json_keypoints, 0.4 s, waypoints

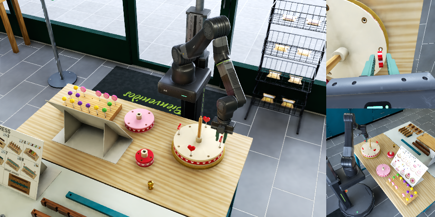R 467 384 125, 5 0 -100, -2 100 0, 26. Base. Camera 1646 633 1346, -68 -33 -65, -43 90 -1
{"arm": {"points": [460.9, 384.2, 244.4, 467.2, 361.2, 124.6, 466.4, 407.0, 124.5]}, "base": [0.0, 0.0, 0.000]}

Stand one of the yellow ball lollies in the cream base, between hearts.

{"arm": {"points": [462.1, 383.8, 257.1, 467.1, 361.0, 137.2, 466.8, 406.8, 137.3]}, "base": [0.3, -0.8, 0.000]}
